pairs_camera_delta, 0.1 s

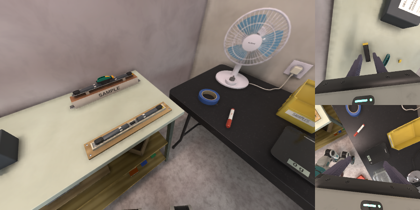R 471 -60 251, 0 69 72, 100 -4 4, 128. L -777 201 321, 1 69 72, 89 32 -32, 42. Base. Camera 439, 0 -69 -72

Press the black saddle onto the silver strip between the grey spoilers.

R: position x=+0 y=+0 z=+0 | L: position x=-2 y=+11 z=+12 rotation rx=+0.0 ry=-1.1 rz=-0.4 | base forward=+0 left=+0 turn_left=+0.0
